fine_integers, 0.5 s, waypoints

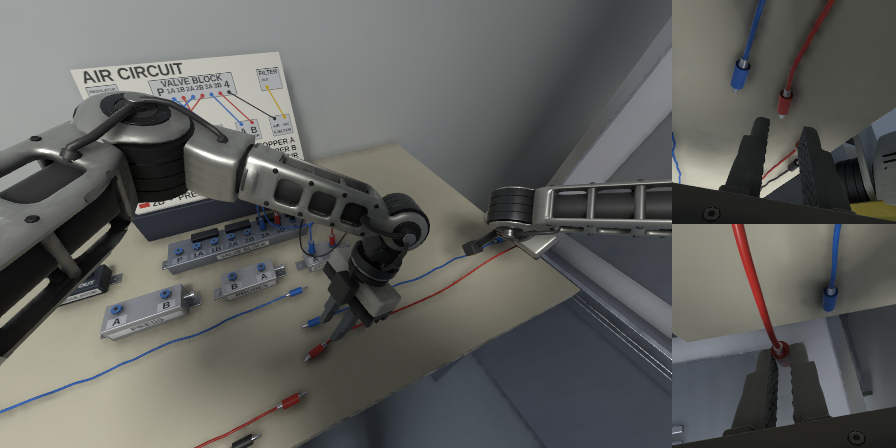R 474 -402 72, 32 -63 -71, 89 45 0, 12. L 291 6 72, -28 42 -87, -83 -56 -1, 24. Base. Head 0 45. Camera 121 0 476, 71 0 -71, 0 -100 0
47379,-40209,7186,12668,20718,-5242,1165,29144,557,7161,-24895,13140,6646,2373,0,0,0,10,7861

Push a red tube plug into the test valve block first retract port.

47377,-40207,7190,12669,20718,-5243,0,27713,2860,3748,-23668,11854,9494,2373,1,0,-2,18,7856
